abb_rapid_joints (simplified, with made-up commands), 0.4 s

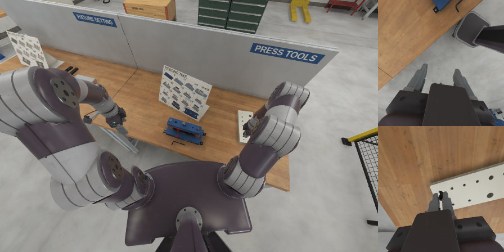R joints 39 40 37 85 0 17 -109, 359 -430 82, 1 -1 -100, 94 -34 1, 12. L joints 20 1 26 111 0 42 -94, 358 296 314, 1 0 -100, -96 -28 -1, 66. Torso joints 858. Base. Camera 8 -8 867, 50 -4 -86, -9 -100 0
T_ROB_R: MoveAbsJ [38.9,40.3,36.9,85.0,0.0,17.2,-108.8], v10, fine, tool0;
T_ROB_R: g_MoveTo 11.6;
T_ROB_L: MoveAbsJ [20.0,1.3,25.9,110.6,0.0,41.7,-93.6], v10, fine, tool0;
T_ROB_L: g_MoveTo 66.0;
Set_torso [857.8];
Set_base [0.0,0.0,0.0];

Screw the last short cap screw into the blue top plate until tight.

T_ROB_R: MoveAbsJ [28.2,31.0,33.0,89.0,0.4,26.8,-124.7], v300, fine, tool0;
T_ROB_R: g_MoveTo 0.0;
T_ROB_L: MoveAbsJ [20.0,1.3,25.9,110.6,0.1,41.6,-93.7], v10, fine, tool0;
Set_base [0.0,0.1,0.0];
